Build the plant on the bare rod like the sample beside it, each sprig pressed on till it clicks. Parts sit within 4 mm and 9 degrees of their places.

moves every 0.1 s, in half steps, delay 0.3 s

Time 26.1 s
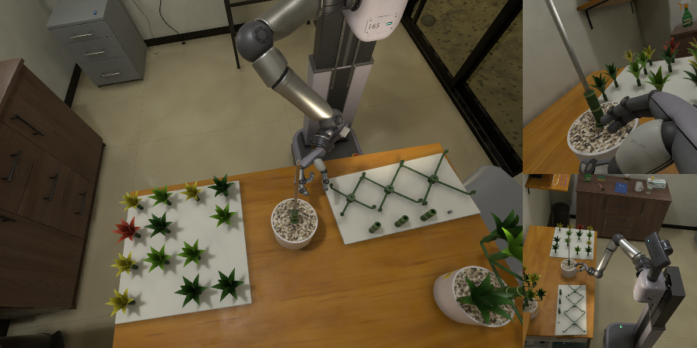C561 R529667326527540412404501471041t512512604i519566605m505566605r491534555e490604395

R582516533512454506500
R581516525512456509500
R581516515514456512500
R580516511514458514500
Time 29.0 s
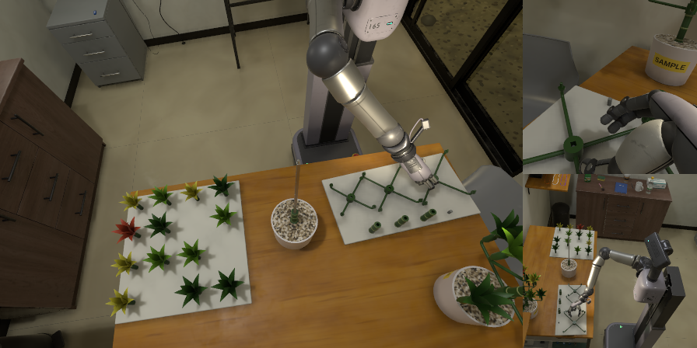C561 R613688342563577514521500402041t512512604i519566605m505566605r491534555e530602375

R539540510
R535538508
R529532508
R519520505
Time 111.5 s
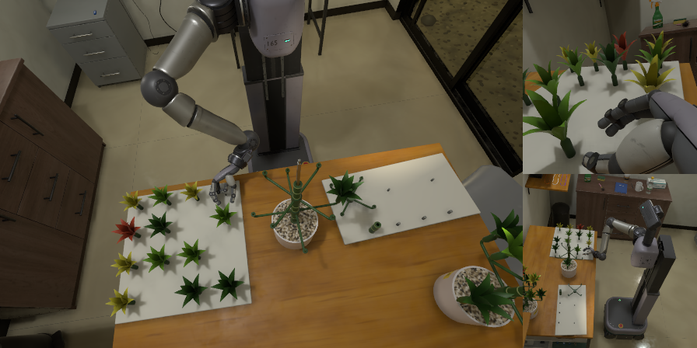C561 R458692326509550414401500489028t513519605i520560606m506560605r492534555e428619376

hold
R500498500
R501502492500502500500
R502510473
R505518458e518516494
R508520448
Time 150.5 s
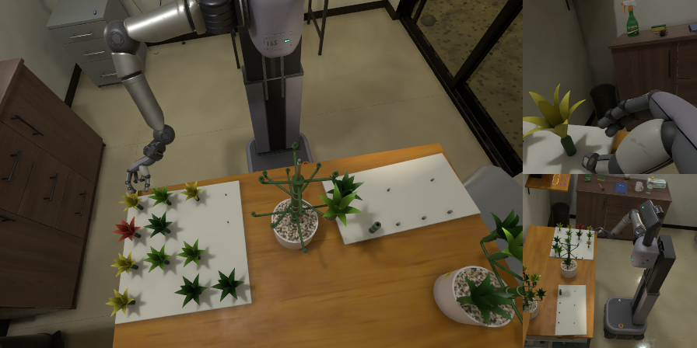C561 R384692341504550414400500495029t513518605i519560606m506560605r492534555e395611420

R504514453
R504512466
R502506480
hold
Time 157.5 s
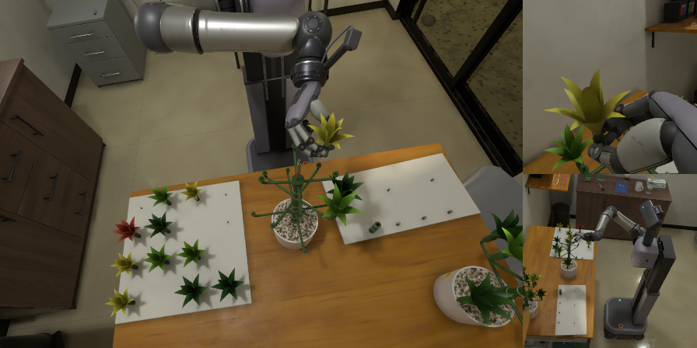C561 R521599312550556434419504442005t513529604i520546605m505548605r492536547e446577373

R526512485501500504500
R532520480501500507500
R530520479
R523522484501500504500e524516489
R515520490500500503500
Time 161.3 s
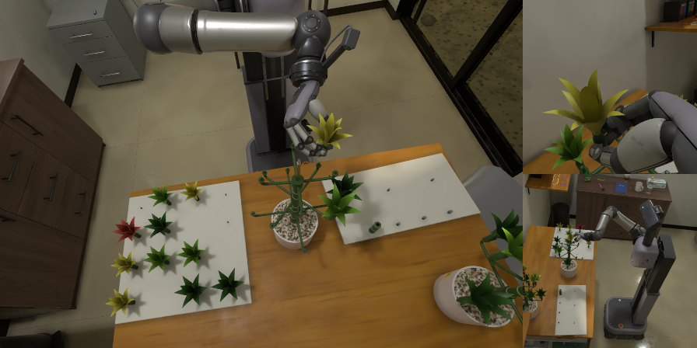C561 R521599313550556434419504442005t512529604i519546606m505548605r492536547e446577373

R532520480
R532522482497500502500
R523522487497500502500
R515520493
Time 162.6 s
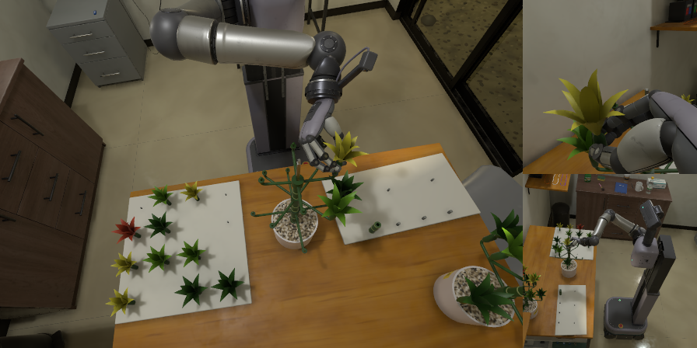C561 R527605308549556433419501442005t512529604i519546606m505548605r492536547e453579370

R502508503
R502508503
R501508502
R501508502
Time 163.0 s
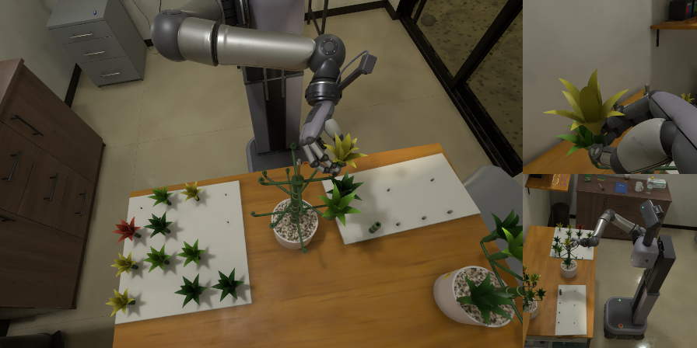C561 R527607308549556433419501442005t512529604i519546606m505548605r492536547e453580370

hold
hold
hold
hold
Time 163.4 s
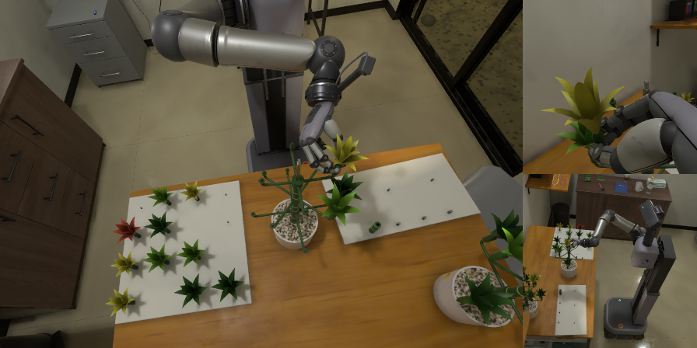C561 R527608308549556433419501442006t512529604i520546606m505548605r492536547e453580370

hold
R502502506t502512496i499493497m500494497
R503506508t503519493i498490495m500491495e498510497
R503510508t503520492i498489495
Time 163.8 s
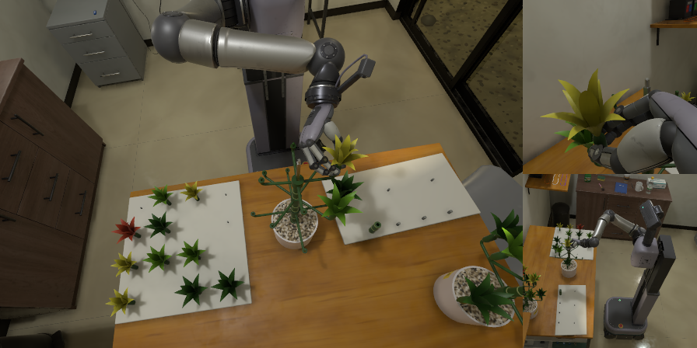C561 R527608308549556433419501442006t512528604i520546606m505549606r492536547e454581370

R507514505m499491496
R508518501
R510522500
R509522498
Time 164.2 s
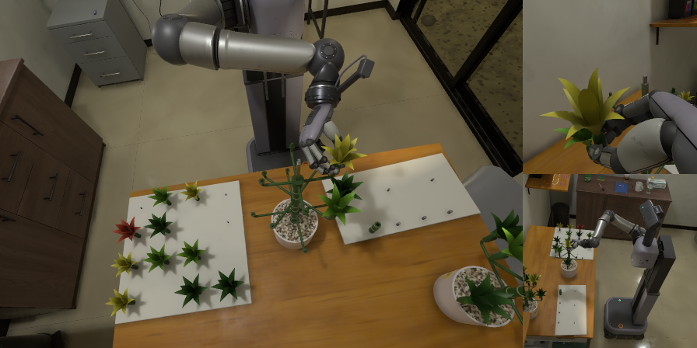C561 R528609309549556433419501442006t513529604i520546605m506548605r492536547e453582369

R510522500
R509520498
hold
R506518498t501519493i496488495m499489495
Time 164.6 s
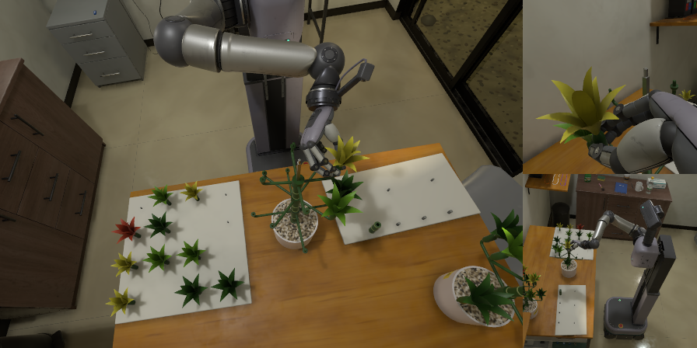C561 R528611309549555432419501442006t513529604i521546605m505549605r492536547e454583369

hold
hold
hold
hold
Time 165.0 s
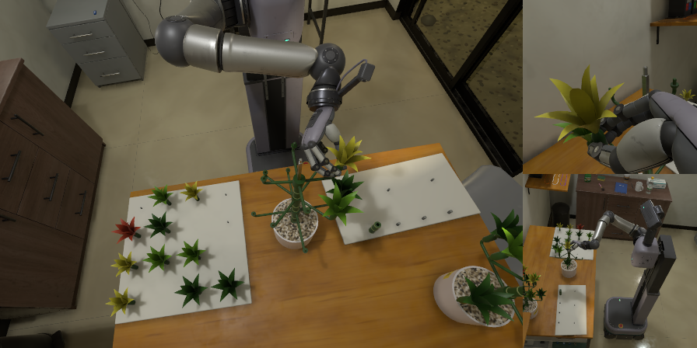C561 R529611309549555432419500442006t514529604i520547606m505549605r492536547e455583369

hold
hold
hold
hold
Rt499519493i499489496
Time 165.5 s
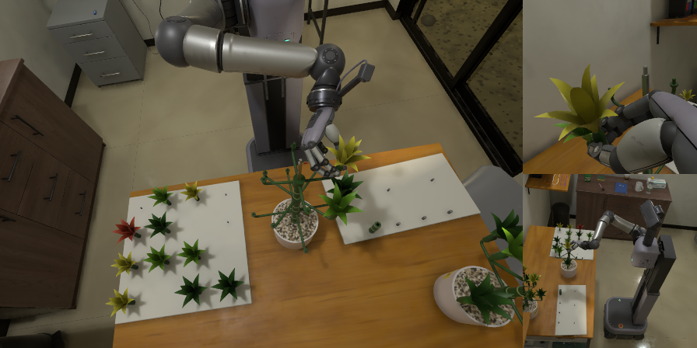C561 R529612309549555432419500442006t514529604i519547606m505549605r492536547e455583369

hold
hold
hold
hold
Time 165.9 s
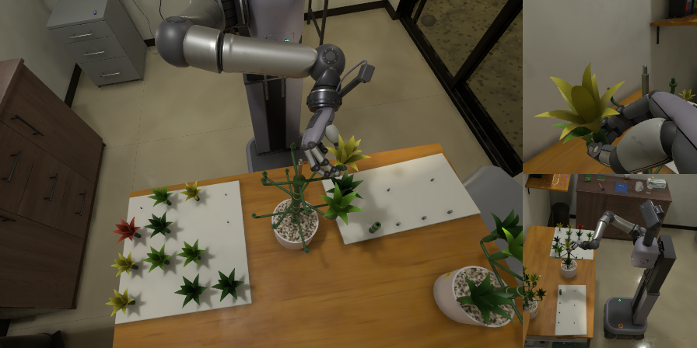C561 R529612309549555432419500442006t514529604i520546606m505549605r492536547e455583369

hold
hold
hold
hold
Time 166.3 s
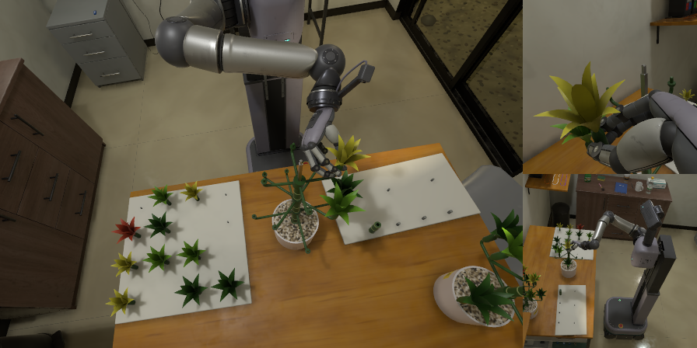C561 R529612309549555432419501442005t514529604i520545606m505549605r492536547e455583369

hold
Rt498518492i497490495
hold
hold
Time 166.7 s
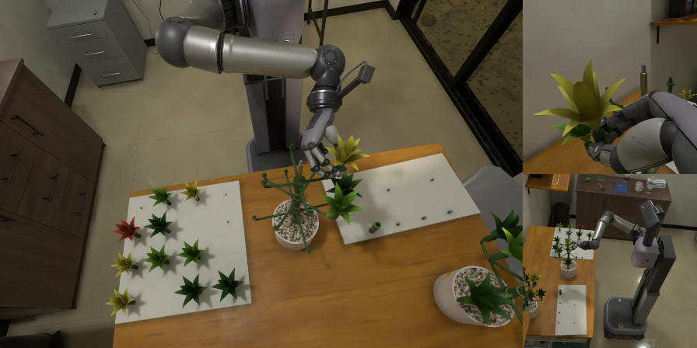C561 R529612309549555432419501442005t514530604i520545605m505549605r492536547e455583369

hold
hold
hold
Rt499514495i499494498
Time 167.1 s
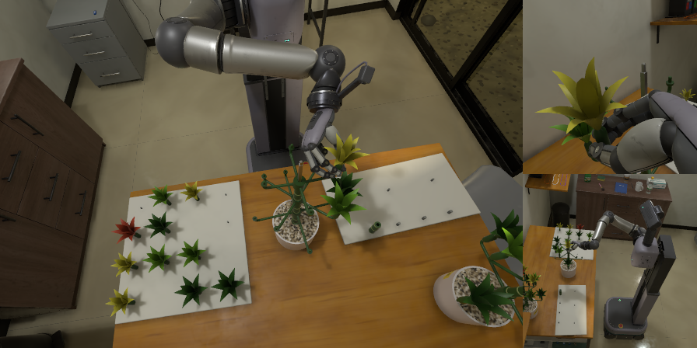C561 R529612309549555432419501442004t513530603i520544605m504549605r492536547e455583369

R496492501t503511496
R488474504t503505499i499497499m501499500
R484468505t502503499i499499499m501500500
R488474504t501497501i500505501m501505502r500499503
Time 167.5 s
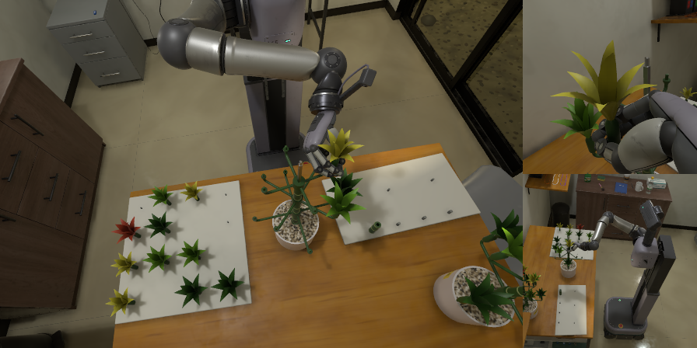C561 R530614309549556433419501442000t511537601i519541604m504542602r492536547e455584368

Rt501490502i501512501m500511502r500500506
Rt500488502i501513501m500512502r500498508
Rt500490501
hold
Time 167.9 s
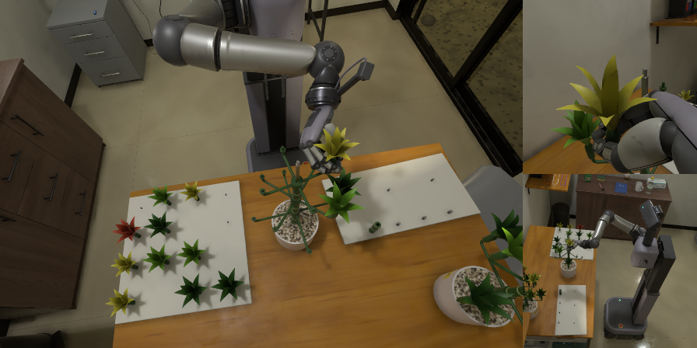C561 R527610309549556433419501442000t512533603i519544604m505545604r492535548e453582369

Rt500498500
hold
R499496508t500497500i500505500m500505500
R488490520
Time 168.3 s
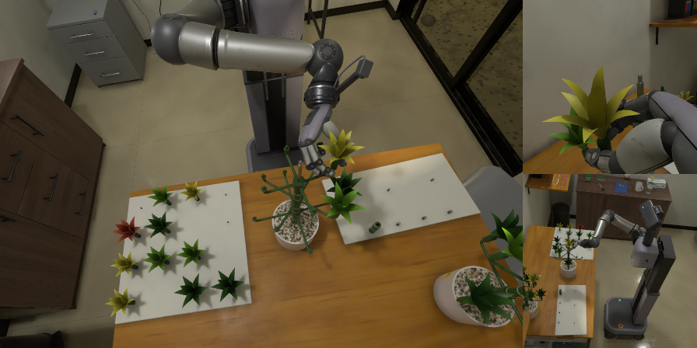C561 R527609309549556433419501442020t513522604i520555605m505555605r492534555e453582369

R475478533t500497500
R461466541500502500500
R446454545500506500500
R432446543499512498500
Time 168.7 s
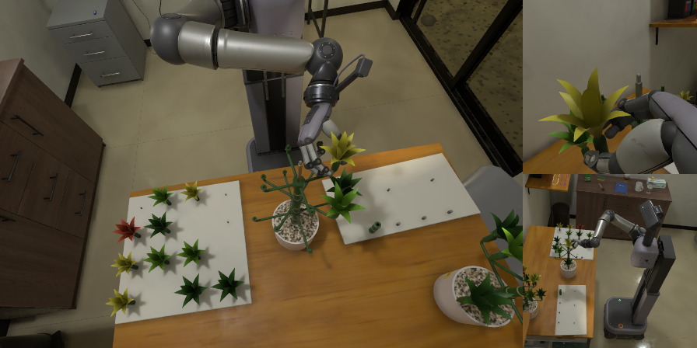C561 R526609311549556433419501442027t512520604i520559605m505560605r492534555e451581370

R418454534497516500500
R406474526497520500500e437498527
R399504514497524500500e435514523
R396536500497528500500e441528519
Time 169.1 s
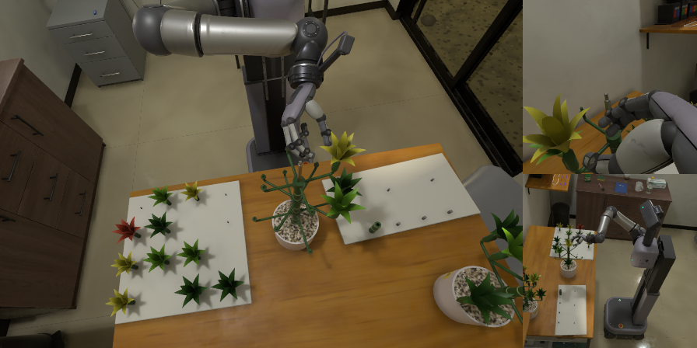C561 R516601318546555431416501445029t512519604i520560605m505560605r492534555e441577375

R400564489498528501500
R408582483498528501500
R416592480500526500500
R420598479499526498500
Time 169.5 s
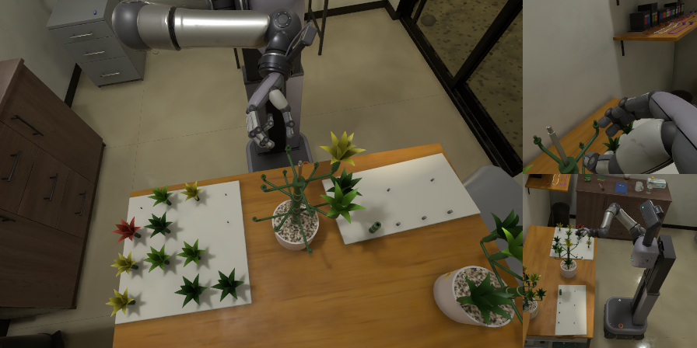C561 R497602319536554424409501458029t512519604i520560605m505560605r492534555e430580378

R424602481497524500500
R428606486497524500500
R433608489498524501500e489552496
R437612494498526501500e491552495
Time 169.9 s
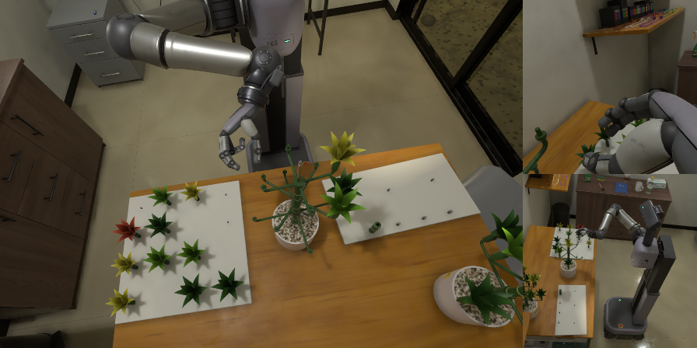C561 R481619315523553419404501473029t512519604i520560605m505560605r492534555e424588379

R439614494498526501500e497554492
R441614496497524500500
R443614492497522500500
R443614489498520501500
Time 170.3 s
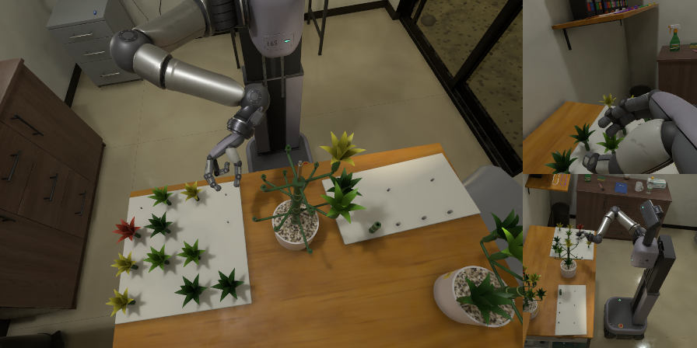C561 R470635313512552416401500486029t512519604i520560605m505560605r492534555e422595379

R442614482498516501500
R443612476500514500500
R442610472500512500500
R444606468500510500500
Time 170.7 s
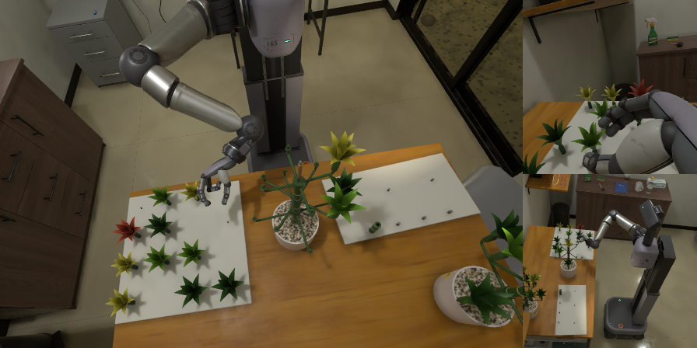C561 R458658311499551414400500501029t512519604i520560605m505560605r492534555e424606377

R447598465498508501500
R453586466e522552496
R462570468500504500500
R473552473
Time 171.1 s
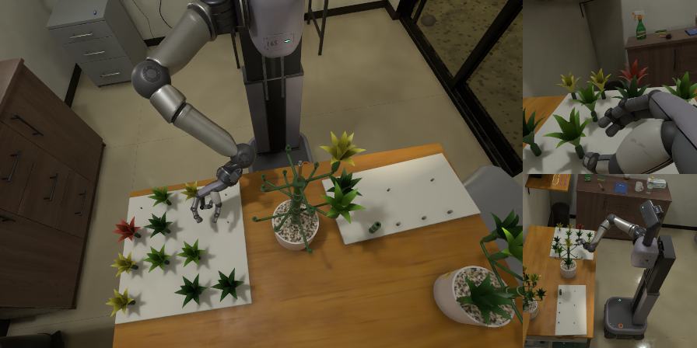C561 R447678306493551414400500508029t512519604i520560605m505560605r492534555e427615375

R482532481
hold
R499504498
hold
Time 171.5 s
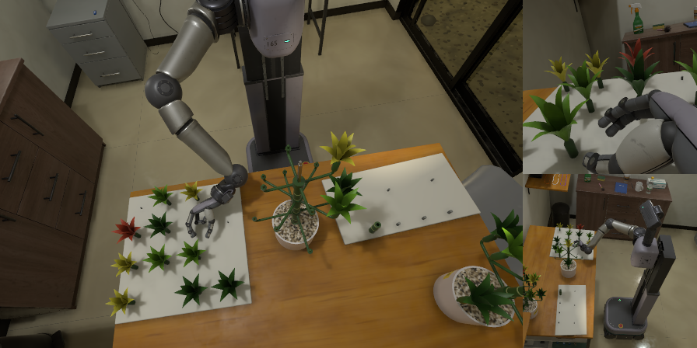C561 R441690300491550414401500510029t512519604i520560605m505560605r492534555e430620375

hold
hold
R499504483
R497512464498502501500
